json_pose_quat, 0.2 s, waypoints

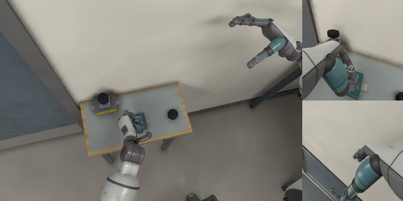R 569 -240 610, 16 99 -5, 96 -15 23, 119, tips 21 -14 152, 30 130 154, 6 130 155. L 638 98 60, 21 -58 -79, -95 -32 -1, 9, tips 25 -37 133, 27 -75 135, 9 -56 78. Camera 341 266 1284, 27 -21 -94, -48 -88 6
{"right": {"position": [0.569, -0.240, 0.610], "rotation": [0.382, -0.494, -0.529, -0.575], "gripper": 0.119, "thumb": [0.021, -0.014, 0.152], "index": [0.030, 0.130, 0.154], "middle": [0.006, 0.130, 0.155]}, "left": {"position": [0.638, 0.098, 0.060], "rotation": [0.187, 0.768, -0.550, 0.269], "gripper": 0.009, "thumb": [0.025, -0.037, 0.133], "index": [0.027, -0.075, 0.135], "middle": [0.009, -0.056, 0.078]}}

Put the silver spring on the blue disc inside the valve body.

{"left": {"position": [0.638, 0.098, 0.059], "rotation": [0.189, 0.767, -0.550, 0.270], "gripper": 0.000, "thumb": [0.024, -0.041, 0.131], "index": [0.027, -0.070, 0.133]}}
